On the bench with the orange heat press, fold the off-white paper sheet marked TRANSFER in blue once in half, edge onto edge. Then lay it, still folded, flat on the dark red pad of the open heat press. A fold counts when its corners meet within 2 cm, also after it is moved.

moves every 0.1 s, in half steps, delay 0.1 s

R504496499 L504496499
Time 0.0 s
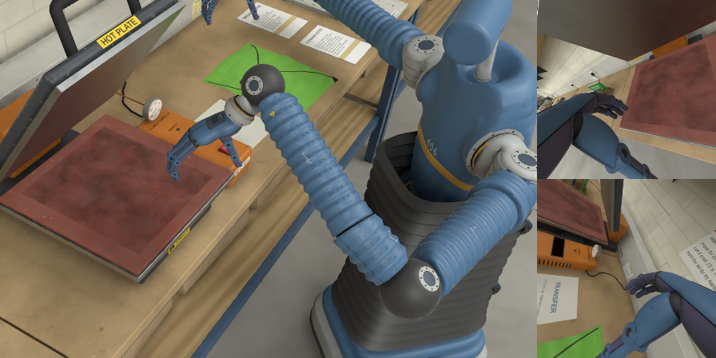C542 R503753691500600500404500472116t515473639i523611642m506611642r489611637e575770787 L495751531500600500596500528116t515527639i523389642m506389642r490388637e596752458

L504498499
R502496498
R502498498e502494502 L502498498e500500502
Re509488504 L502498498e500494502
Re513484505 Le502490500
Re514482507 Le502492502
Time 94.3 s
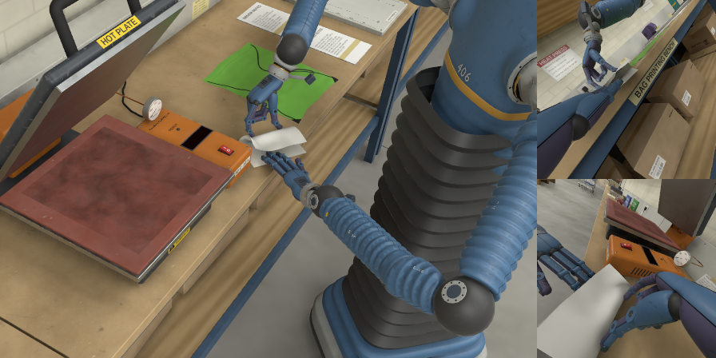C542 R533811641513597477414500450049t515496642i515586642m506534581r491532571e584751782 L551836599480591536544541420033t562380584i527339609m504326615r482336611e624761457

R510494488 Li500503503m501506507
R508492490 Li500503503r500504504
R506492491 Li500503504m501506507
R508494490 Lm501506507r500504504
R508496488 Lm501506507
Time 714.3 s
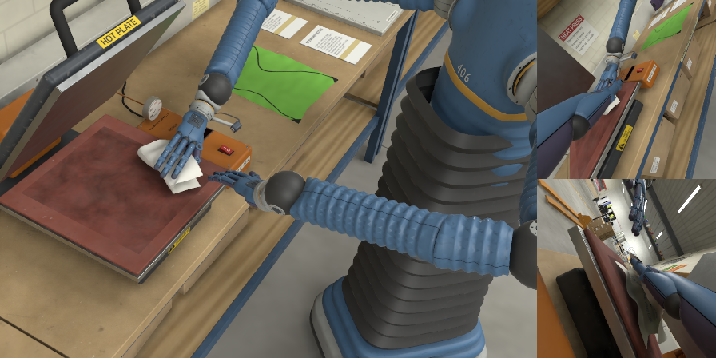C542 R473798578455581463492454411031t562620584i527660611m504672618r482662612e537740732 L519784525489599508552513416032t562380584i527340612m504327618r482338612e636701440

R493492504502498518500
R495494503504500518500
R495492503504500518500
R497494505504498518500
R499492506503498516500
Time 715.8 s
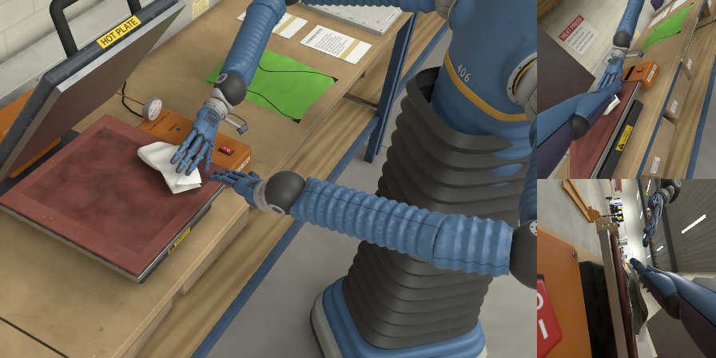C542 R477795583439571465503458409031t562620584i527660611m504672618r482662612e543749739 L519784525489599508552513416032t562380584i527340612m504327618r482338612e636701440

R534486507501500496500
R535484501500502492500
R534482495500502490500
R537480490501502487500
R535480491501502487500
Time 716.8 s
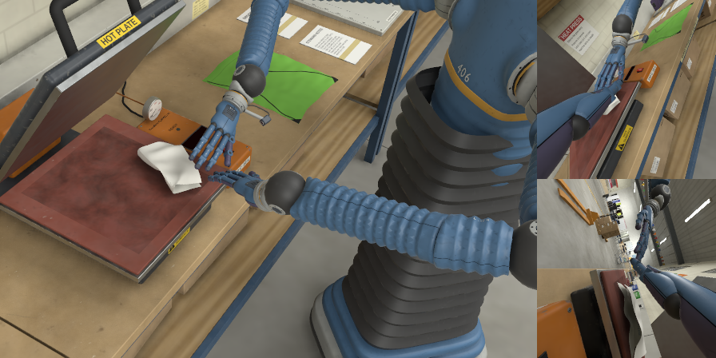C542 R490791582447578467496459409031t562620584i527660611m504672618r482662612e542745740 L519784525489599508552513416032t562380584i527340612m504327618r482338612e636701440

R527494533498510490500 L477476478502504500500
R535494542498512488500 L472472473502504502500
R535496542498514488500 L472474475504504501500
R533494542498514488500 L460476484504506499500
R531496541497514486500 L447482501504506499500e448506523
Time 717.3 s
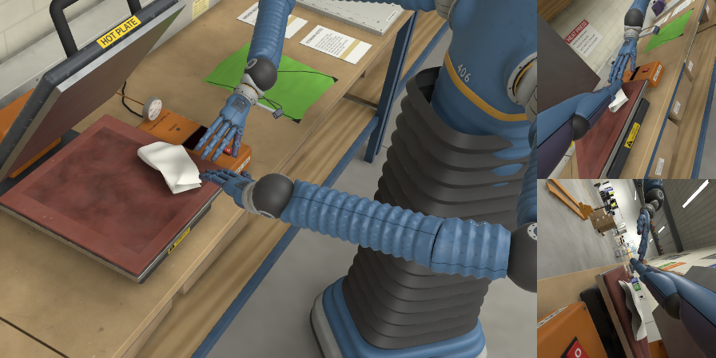C542 R499790591452583471481458411031t562620584i527660611m504672618r482662612e549748749 L511778519489599512548516414032t562380584i527340612m504327618r482338612e633704441

R531494541497514486500 L437496530504506499500e429510533
R533496542498514488500 L431510553502504502500
R533494542498514488500 L430516566502504502500
R533496542498514488500 L432514565502504502500
R533496540497512486500e520492528 L434516565502504500500
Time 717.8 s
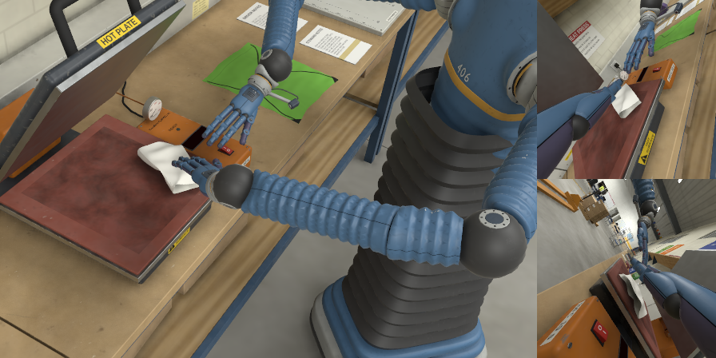C542 R507790602458587475465459416031t562620584i527660611m504672618r482662612e555749757 L493781532490598516545519412032t562380584i527340612m504327618r482338612e614707451

R530494537498512488500e518490527 L432514565502504502500
R519494523498508492500 L432514563504504501500
R510498508 L433516561504504501500
L436522556502504502500
L447526550502504502500
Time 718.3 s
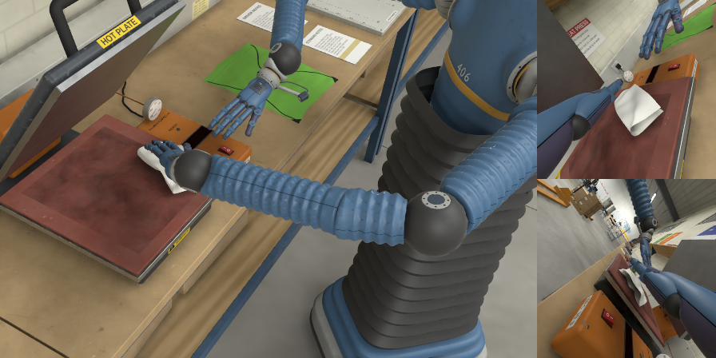C542 R511790607462589476457460419031t562620584i527660611m504672618r482662612e558747761 L474786549491598519541521411032t562380584i527340612m504327618r482338612e595714467

L470530531
L490532510
L500530498
L504528497
R502496498 L501518496
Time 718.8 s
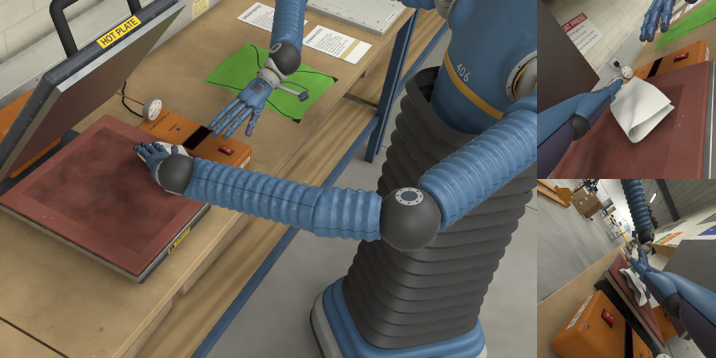C542 R512790607462589476458460419031t562620584i527660611m504672618r482662612e558747761 L470795553491598520540522411032t562380584i527340612m504327618r482338612e590721473

L497512496
L497508495
L497506495
L497504495
L497502495
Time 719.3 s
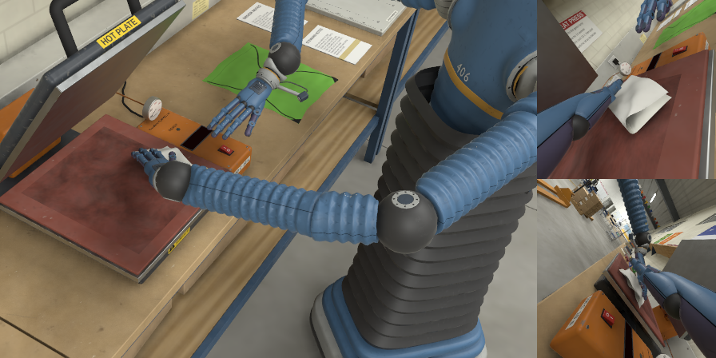C542 R511790607462589476458460419031t562620584i527660611m504672618r482662612e558747761 L468798552491598520540522411032t562380584i527340612m504327618r482338612e589723474

L496502493
L497504495
L497504496
L497504496
L499504496
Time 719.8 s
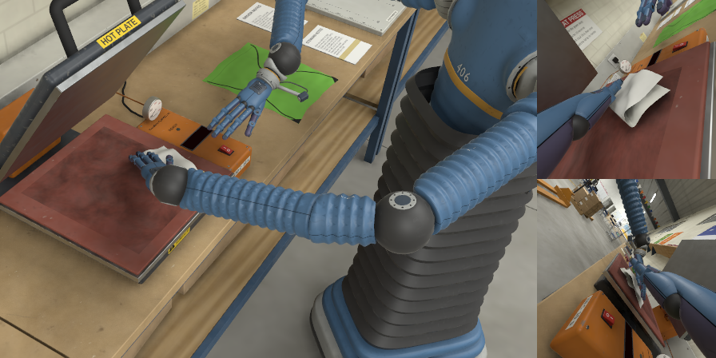C542 R511790607462589476458460419031t562620584i527660611m504672618r482662612e558747761 L467800551491598520540522411032t562380584i527340612m504327618r482338612e588724475

L499504496
hold
L502498498
hold
hold
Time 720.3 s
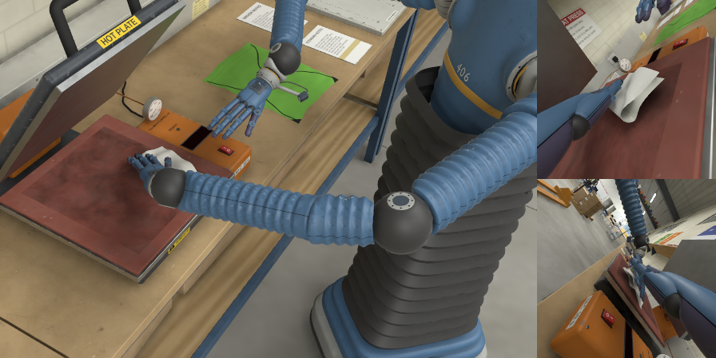C542 R511790607462589476458460419031t562620584i527660611m504672618r482662612e558747761 L466801551491598520540522411032t562380584i527340611m504327618r482338612e588725475

hold
hold
R504496497 L504496497
hold
L504496497
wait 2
L501496496
L500496492
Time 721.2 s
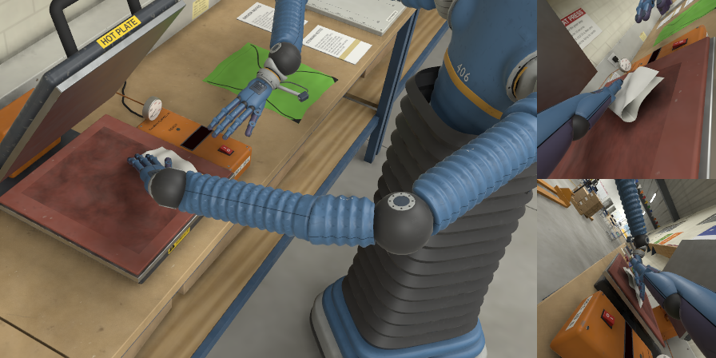C542 R511790607462589476458460419031t562620584i527660611m504672618r482662612e558747761 L466801550491598520540522411032t562380584i527340611m504327618r482338612e588725475

L500496490
L500496492
L500496492
L500496492
hold
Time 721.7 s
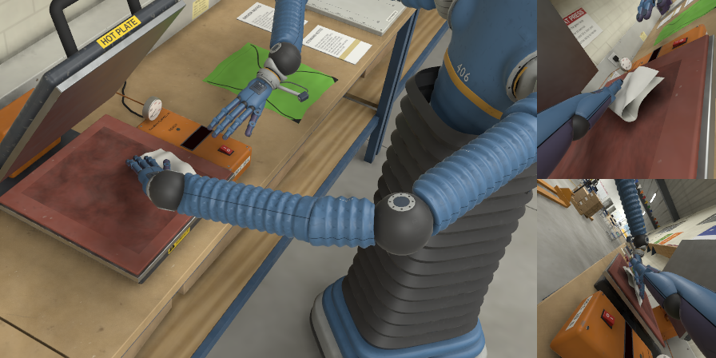C542 R511790607462589476458460419031t562620584i527660611m504672618r482662612e558747761 L466801548491598520540522411032t562380584i527340611m504327618r482338612e588725475

hold
hold
L496496489500492500500
L489496478500482500500
L486496472500478500500
L486498474500478500500
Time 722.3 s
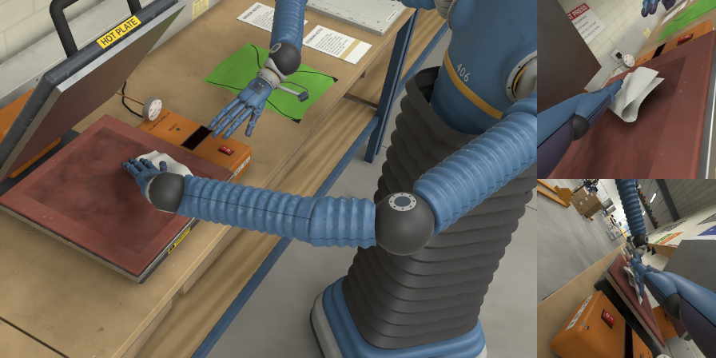C542 R511790607462589476458460419031t562620584i527660611m504672618r482662612e558747761 L463801545490598519548522415032t562380584i527340611m504327618r482338612e589724474

L487496476498478500500
L487496476498478502500
L486496474500478502500
L487496476500478500500
L493492485500486500500
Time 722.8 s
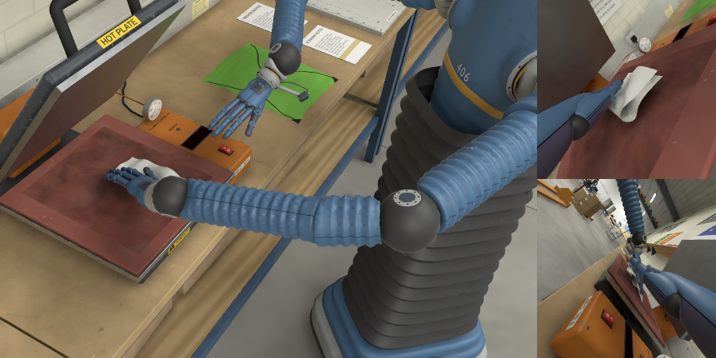C542 R511790607462589476458460419031t562620584i527660611m504672618r482662612e558747761 L459801539486598517564522426032t562380584i527340611m504327618r482338612e590719472

L502490498
L504490501
L505486503
L505486503
L505486503
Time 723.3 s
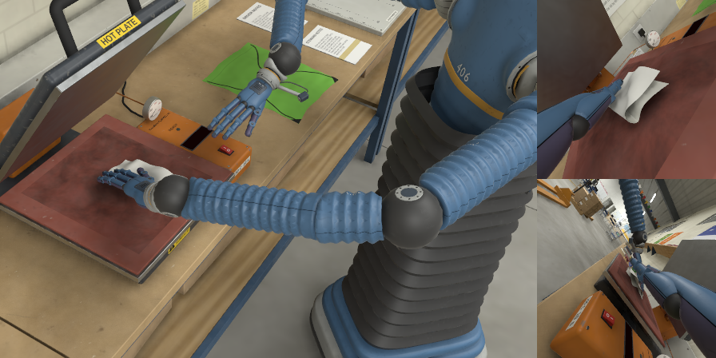C542 R511790607462589476458460419031t562620584i527660611m504672618r482662612e558747761 L458799538485598516567522429032t562380584i527340611m504327618r482338612e590717472

L505486505
L507486505
L507486503
L506486501
L506482501
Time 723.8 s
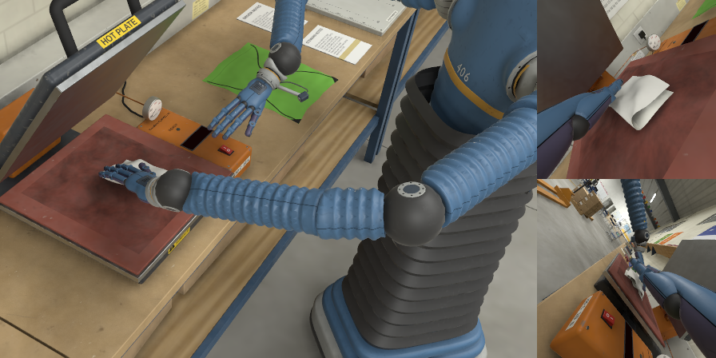C542 R511790607462589476458460419031t562620584i527660611m504672618r482662612e558747761 L459796539485598516567522429032t562380584i527340611m504327618r482338612e591715471

L506480499
L507474496
L511470494
L518466488
L523464481
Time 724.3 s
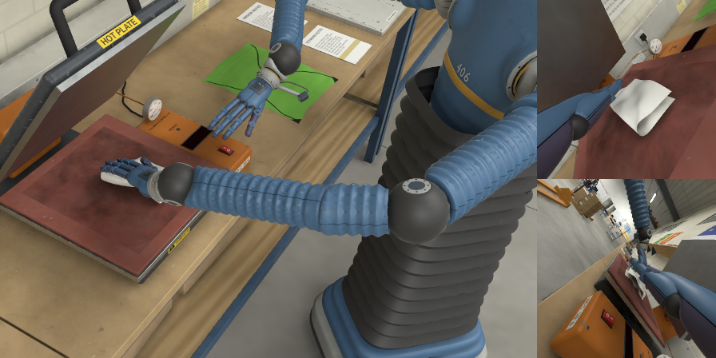C542 R511790607462589476458460419031t562620584i527660611m504672618r482662612e558747761 L461791539485598516567522429032t562380584i527340611m504327618r482338612e593710469

L529462473
L535464470500502500500
L544472458500504500500
L552478448500504500500
L557484441500504500500
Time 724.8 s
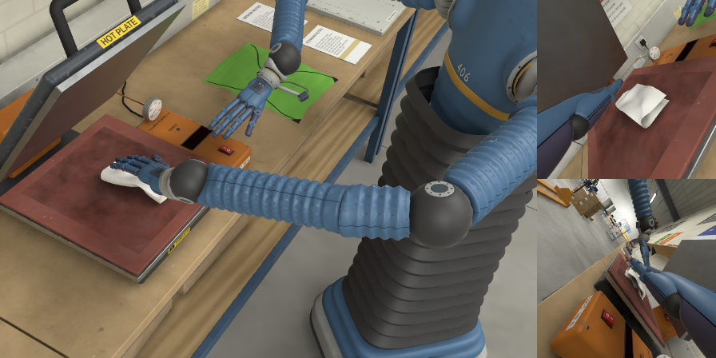C542 R511790607462589476458460419031t562620584i527660611m504672618r482662612e558747761 L469783530485598516566522428032t562380584i527340611m504327618r482338612e603706459

L560486443500506500500
L560486443500506500500
L554486446500506498500
L534490466
hold
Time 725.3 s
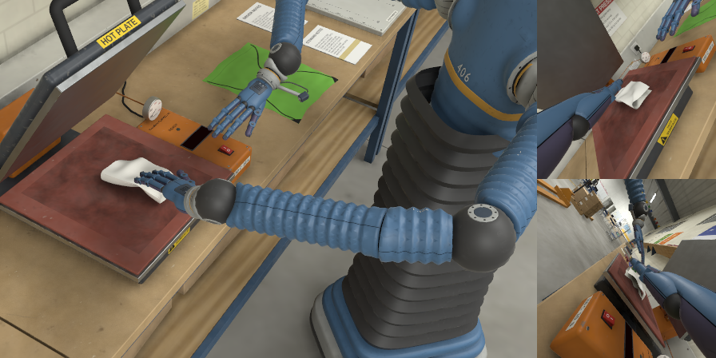C542 R512790607462589476458460419031t562620584i527660611m504672618r482662612e558747761 L484780515486598516562521424032t562380584i527340611m504327618r482338612e617706450

hold
hold
hold
hold
L504494501
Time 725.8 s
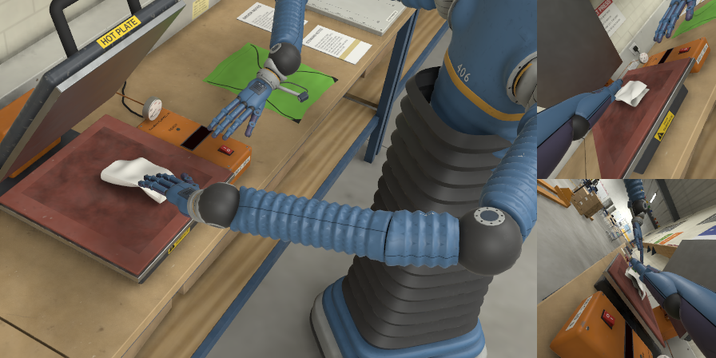C542 R511790607462589476458460419031t562620584i527660611m504672618r482662612e558747761 L484780515486598516562521424032t562380584i527340611m504327618r482338612e617706450

L502494502
hold
hold
L502498502
hold
R483500495499504496500 L495504513506498499500
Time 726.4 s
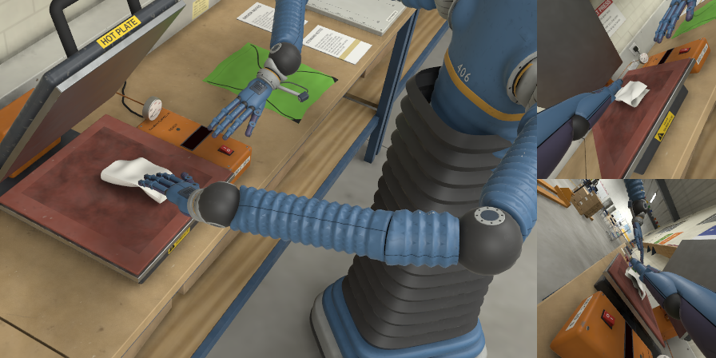C542 R511790607462589476458460419031t562620584i527660611m504672618r482662612e558747761 L484780515486598516562521424032t562380584i527340611m504327618r482338612e617706450

R446508487496510491500 L477514536516492497500
R418516480493514487500 L464524552521488494500
R410518478493516485500 L459530558521488494500
R410516480492516483500 L459528558522488495500
R412514480490518484500 L463526557523488495500
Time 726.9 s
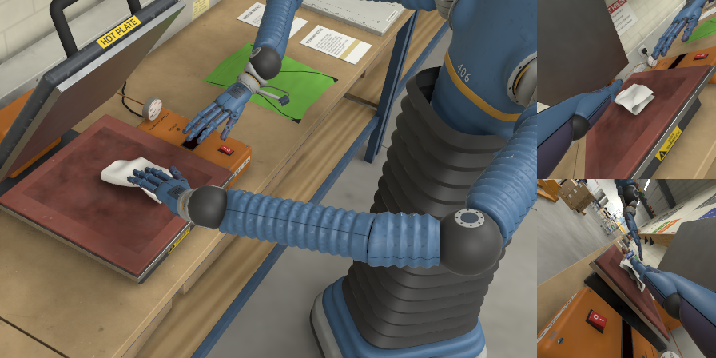C542 R497793603468592476447461425031t562620584i527660611m504672618r482662612e554750754 L477785525489595528568528432032t562380584i527340611m504327618r482338612e609713454

R418514480491516488500 L465526556523488495500
R426518481494514489500 L463526557522486495500
R443522483494510493500 L466528552519488494500
R468526486497506496500 L472530543516492497500
R488524490 L484528530510494498500
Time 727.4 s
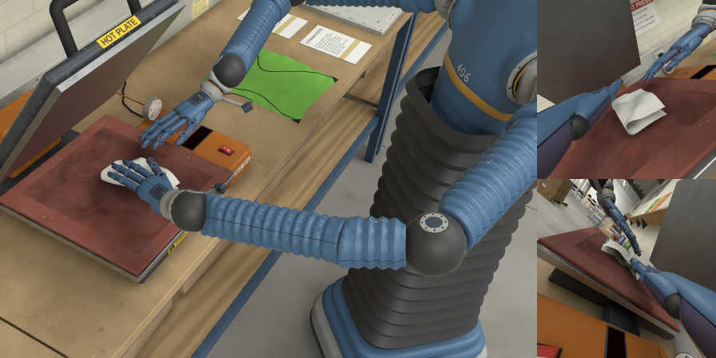C542 R476799598477593473433464435031t562620584i527660611m504672618r482662612e548753744 L467792541491588546577536447032t562380584i527340611m504327618r482338612e600725463

R496518493 L493522516
R501514494 L499516506
R501512494 L503512504
R499506496 L504510501
L504510501
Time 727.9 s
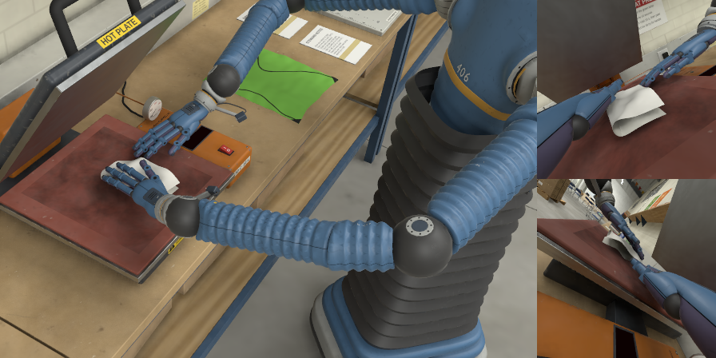C542 R474805596477593473432464436031t562620584i527660611m504672618r482662612e547756741 L464799546490587549579537450032t562380584i527340611m504327618r482338612e597731467

R502498500
L502500502
Lm500501500
hold
hold
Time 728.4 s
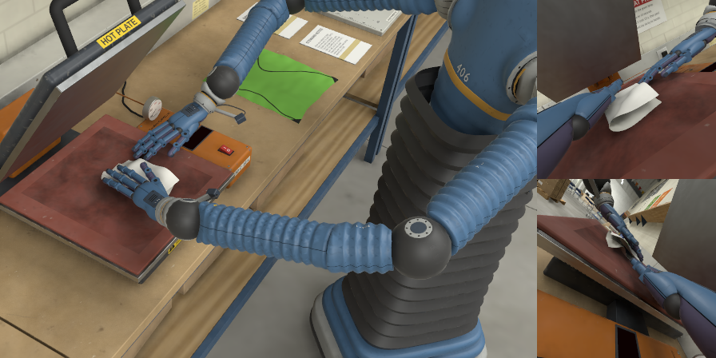C542 R473806596477593473432464436031t562620584i527660611m504672618r482662612e547757740 L464801546490587549578537450031t562380584i527340611m504328618r482338612e597732467

hold
hold
L504496497
hold
hold
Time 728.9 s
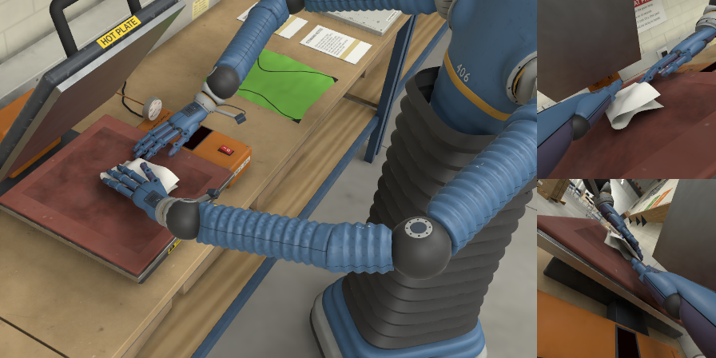C542 R473806596477593473432464436031t562620584i527660611m504672618r482662612e547757740 L464801546490587549579537450031t562380584i527340611m504328618r482338612e598732467

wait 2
R501496496
R498496492
R498496490
R498498492
R498498492
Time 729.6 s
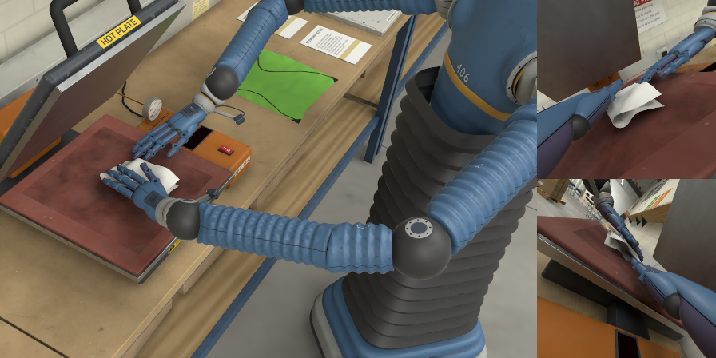C542 R473806594477593473432464436031t562620584i527660611m504672618r482662612e547757739 L464801546490587549579537450031t562380584i527340611m504328618r482338612e598732467

R498496492
R498496492
R498498492
R498498492
R498496492
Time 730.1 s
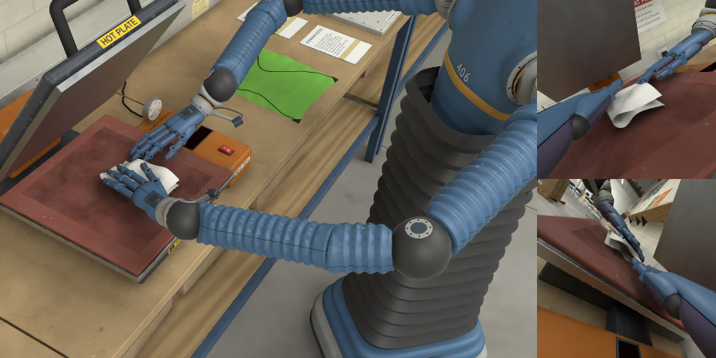C542 R471806592477593473432464436031t562620584i527660611m504672618r482662612e545757737 L464801546490587549579537450031t562380584i527340611m504328618r482338612e598732467

R498496492
R498496492
R498496492
R499496494
R499496494
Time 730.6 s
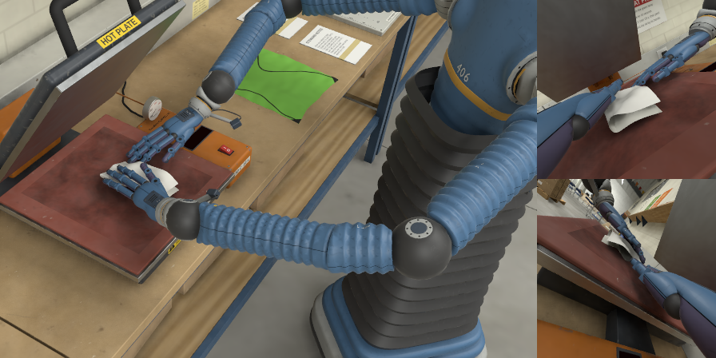C542 R471806590477593473432464436031t562620584i527660611m504672618r482662612e545758735 L464801546490587549579537450031t562380584i527340611m504328618r482338612e598732467

R499496494
R499496494
hold
hold
hold
R505496505
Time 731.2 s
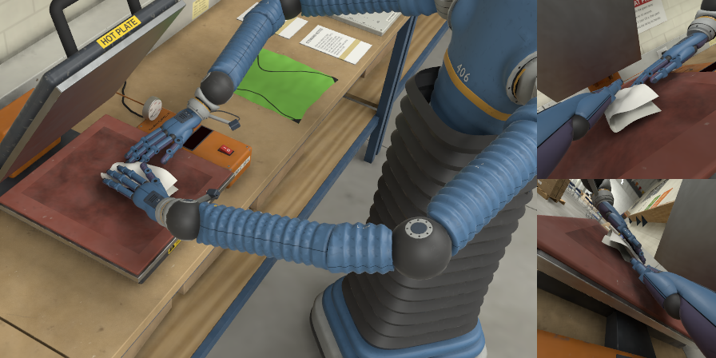C542 R470806589476593473432464436031t562620584i527660611m504673617r482662612e544758734 L464801546490587549579537450031t562380584i527340611m504328618r482338612e598732467

R508494509
R508494511
R506494511 L502496502
R506494511500498500500
R506492511
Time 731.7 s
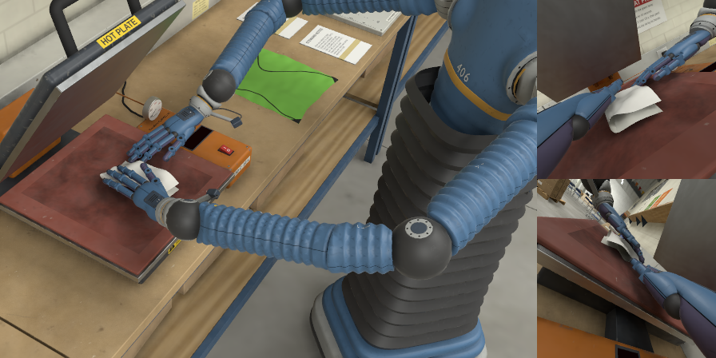C542 R471805592476593473432464436031t562620584i527660611m504673617r482662612e545757736 L464801546490587549579537450031t562380584i527340611m504328618r482338612e598732467

R506492511500498500500
R506492511500498500500
R504494511500496500500
R502494512502494498500
R501494514502494498500
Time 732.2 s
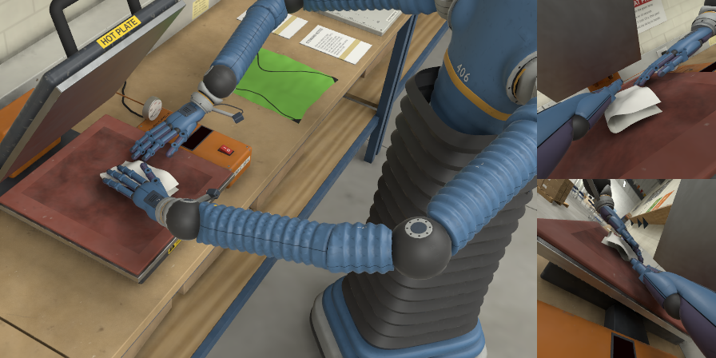C542 R472804595477593472434464434031t562620584i527660611m504673617r482662612e546755739 L464801546490587549579537450031t562380584i527340611m504328618r482338612e597732467

R501492514502494498500
R504496511502494498500
R504494511504494499500
R504498509
R503502505
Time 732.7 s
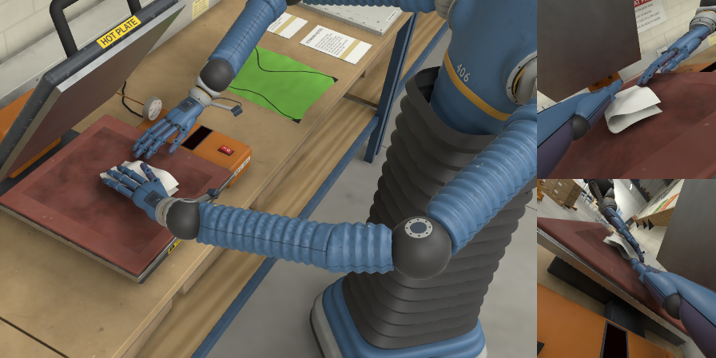C542 R472804598480594473437467429031t562620584i527660611m504673617r482662612e545750742 L464801546490587549579537450031t562380584i527340611m504328618r482338612e597732467

R502506502500498498500
R502504500
R502500500500500500500
hold
hold
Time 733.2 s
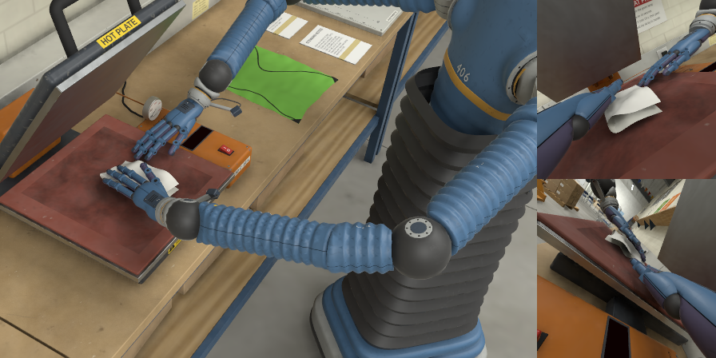C542 R472805599481594473438467429031t562620584i527660611m504673617r482662612e546750742 L464801546490587549579537450031t562380584i527340611m504328618r482338612e597732467

R504498497
R501500494
R500500492
R500500492
hold
Rr499500500
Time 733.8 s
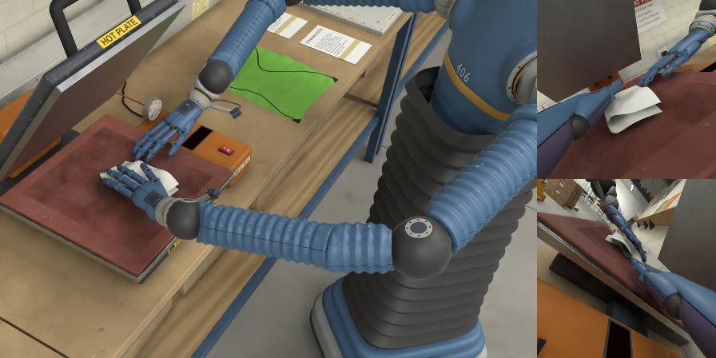C542 R472806597481594473438467429031t562620584i527660611m504673617r482663612e545751741 L464801546490587549579537450031t562380584i527340611m504328618r482338612e597732467

hold
hold
R502494498502500498500
R501492494501500496500m501498501
R500492492501500496500
R501494494m501498501e489490486
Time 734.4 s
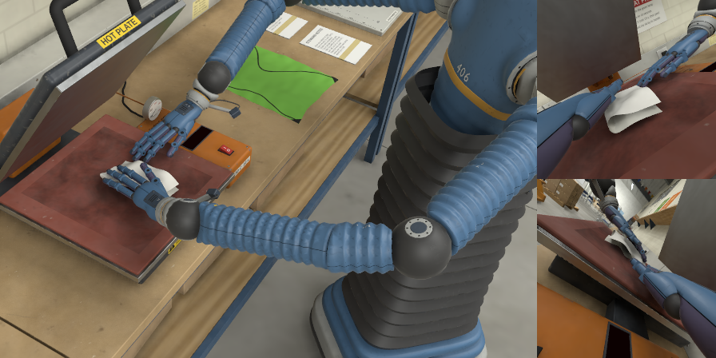C542 R472805596482595473437468429031t562620584i527660611m504673617r481663612e545750740 L464801546490587549579537450031t562380584i527340611m504328618r482338612e597732467

R501494494m500497503
R498494492m500500501
R498498492
R499498494m500500501
R499496494
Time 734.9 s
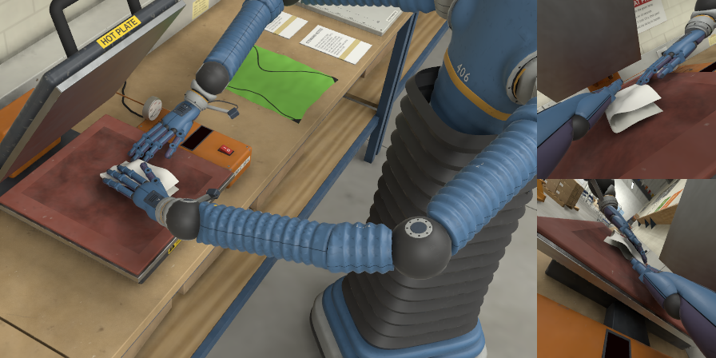C542 R471805595483595473437469429031t562620584i527660611m504673617r481663612e543749738 L464801546490587549579537450031t562380584i527340611m504328618r482338612e597732467

R499496494
R501498494
R499498494m500499501
R498496492
R499496494
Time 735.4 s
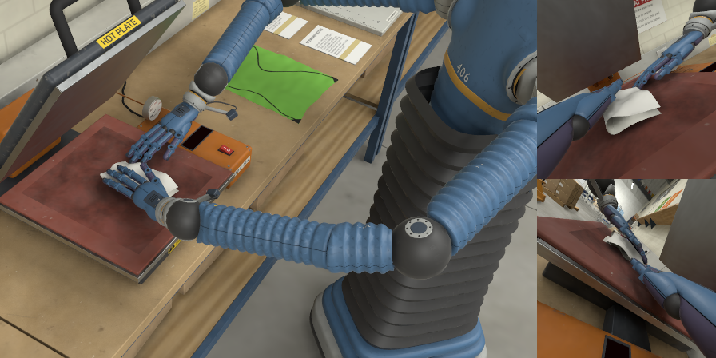C542 R470805593483595473437469429031t562620584i527660611m504672618r481663612e542749737 L464801546490587549579537450031t562380584i527340611m504328618r482338612e597732467

R501498496
R502498498
hold
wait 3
L500498500498500502500
L498500502497500505500
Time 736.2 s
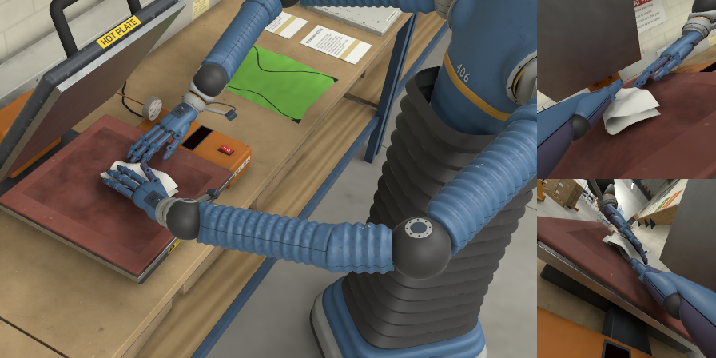C542 R470805593483595473437469429031t562620584i527660611m504672618r481663612e542749736 L464801546490587549578537450031t562380584i527340611m504328618r482338612e597732467

L496500503497500505500
L496500503495500505500
L496500503495500505500
L496500503495500503500
Rm499500500 L496502503495500503500m500499500
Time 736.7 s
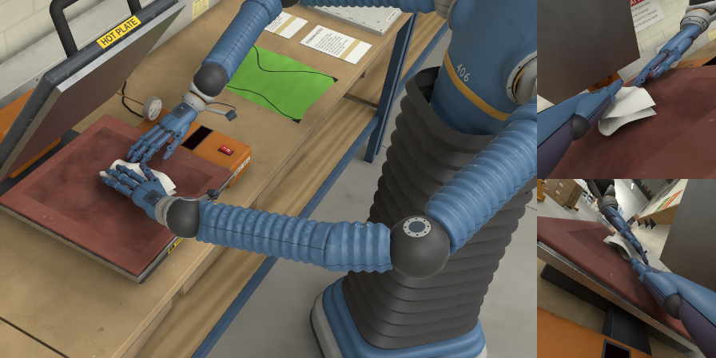C542 R470805593483595473437469429031t562620584i527660611m504672618r481663612e542749736 L462802547486588545577538449031t562380584i527340611m504328617r482338612e597732468

L496500503495500505500
L498502502495500505500r500499500
L498502502495500505500
Rm501499501 L496502503493500504500m499502502
L496502503493500504500r501501501
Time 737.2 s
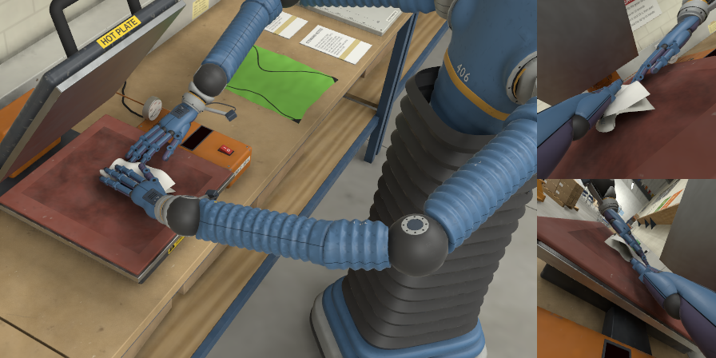C542 R470805593483595473437469429031t562620584i527660611m503672617r481663612e542749736 L461804547482590541575539447032t562380584i527339611m505327617r481336612e596731469

L497500505495502505500
L499502504495502505500m499501501
L498500502
Lr502500500
Lm498501501r503500500
